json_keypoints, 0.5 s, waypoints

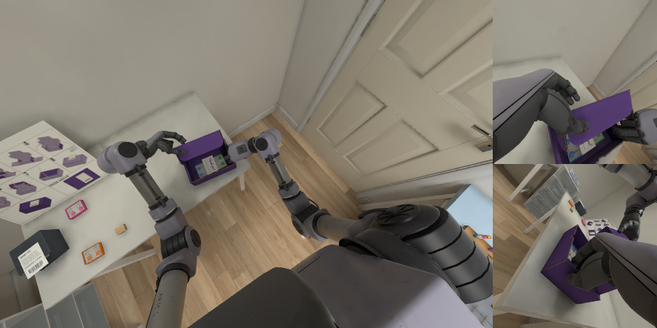R 467 -111 864, 36 20 -91, 6 97 24, 8, tips 15 36 124, 21 58 126, 5 59 126, -12 43 56, -28 40 50. L 571 49 987, -36 -66 -66, -93 28 22, 41, tips 17 -14 125, 23 -70 126, 5 -71 125, -11 -40 66, -27 -38 60. Base. Camera 205 -27 1582, 27 -16 -95, -52 -86 0
{"right": {"points": [423.3, -134.5, 973.2, 466.1, -124.0, 860.7, 467.8, -97.1, 867.3], "thumb": [15.1, 35.5, 124.5], "index": [21.4, 57.9, 125.5], "middle": [5.0, 58.7, 125.7], "ring": [-11.8, 42.9, 56.1], "little": [-27.8, 40.3, 50.3]}, "left": {"points": [613.5, 128.4, 1066.7, 542.3, 57.7, 994.1, 599.5, 40.6, 980.5], "thumb": [16.9, -14.1, 124.8], "index": [22.5, -70.2, 125.6], "middle": [5.0, -70.7, 125.3], "ring": [-11.3, -40.4, 66.2], "little": [-27.1, -37.8, 59.7]}, "base": [0.0, 0.0, 0.000]}

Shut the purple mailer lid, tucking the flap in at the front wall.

{"right": {"points": [422.7, -136.2, 993.3, 464.8, -135.0, 878.5, 467.7, -89.1, 889.8], "thumb": [14.8, 24.6, 124.1], "index": [22.5, 69.9, 125.1], "middle": [5.0, 68.7, 125.2], "ring": [-11.8, 40.9, 62.1], "little": [-26.8, 38.3, 55.3]}, "left": {"points": [630.2, 125.4, 1066.7, 567.5, 53.4, 993.4, 585.2, 48.9, 985.4], "thumb": [18.5, -52.0, 114.1], "index": [21.4, -53.7, 120.5], "middle": [5.0, -55.3, 118.7], "ring": [-11.4, -40.5, 61.4], "little": [-27.1, -37.8, 56.2]}, "base": [0.1, 0.0, 0.000]}
